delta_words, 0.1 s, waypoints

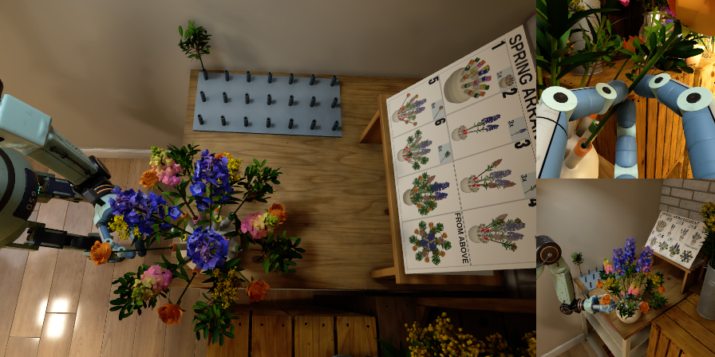R -247 753 92, 63 -24 -74, -57 51 -65, 9, tips 0 -6 144, 12 9 148, -14 9 147. Base. Camera 955, 4 95 32, 100 -4 0

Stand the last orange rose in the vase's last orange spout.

R right 5 down 6 away 1 tipaway 0 close 9t500509495i497492498m502494498 B500500500
